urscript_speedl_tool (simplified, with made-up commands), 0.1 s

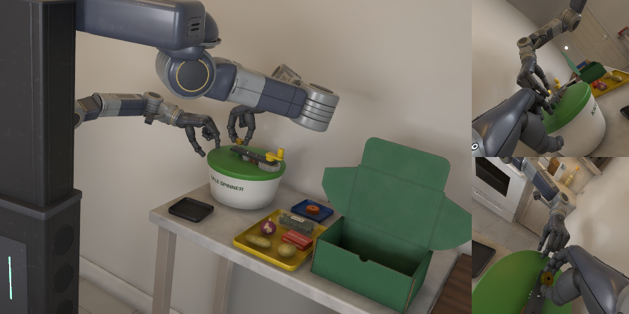R 76 520 1457, 0 100 -1, -79 1 61, 20, tips 15 25 124, 24 60 125, 7 60 125, -10 43 56, -22 41 51. L -3 567 1485, 60 77 -22, -73 64 24, 31, tips 15 -9 124, 17 -67 124, 6 -44 74, -10 -40 66, -21 -39 59. Base. Camera 1518, 5 37 93, 99 -12 0

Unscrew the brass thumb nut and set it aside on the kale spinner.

right: speedl(in_tool([0.034, -0.025, -0.010, 0.01, 0.01, 1.26]), a=5)
right: rq_move(241)
right: set_thumb([0.000, 0.000, 0.000])
right: set_index([0.000, 0.000, 0.000])
right: set_middle([0.000, 0.000, 0.000])
right: set_ring([0.000, 0.000, 0.000])
right: set_little([0.000, 0.000, 0.000])
left: speedl(in_tool([0.002, -0.024, -0.041, -0.22, 0.09, -0.58]), a=5)
left: rq_move(175)
left: set_thumb([0.000, 0.000, 0.000])
left: set_index([-0.008, -0.058, 0.004])
left: set_middle([0.000, 0.000, 0.000])
left: set_ring([0.000, 0.000, 0.000])
left: set_little([0.000, 0.000, 0.000])
set_base([0.000, 0.000, 0.00])
